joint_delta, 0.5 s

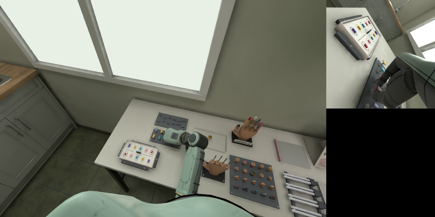R joints -23 2 106 41 -84 -90, 457 309 43, 33 22 -92, -35 93 9, 4, tips 19 40 149, 21 72 150, 8 53 86, -13 49 76. Torso joints 669. Base. Head 41 49. Camera 89 52 847, 50 44 -75, 66 -75 0

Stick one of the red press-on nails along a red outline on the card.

R500502507499494506497t500502499i500498499m500500500r500500500 B500500500 E499500
